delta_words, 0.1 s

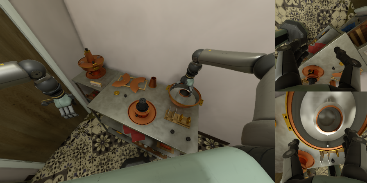R 371 569 518, 1 100 3, 82 1 -58, 126, tips 0 -74 145, 23 71 147, 0 72 146, -23 72 147. L -412 520 304, 0 100 0, -32 0 95, 74, tips 0 47 145, 23 -44 146, 0 -45 147, -23 -45 147. Base. Head -10 48. Camera 730, 0 75 66, 100 0 0

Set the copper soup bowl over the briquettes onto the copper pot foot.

R right 39 down 7 away 14 tipnear 1 cw 1 tipleft 1t500500500i500500499m500500500r500500499 L right 0 tipaway 0 open 1t500500500i500500500m500500500r500500500 B500500500
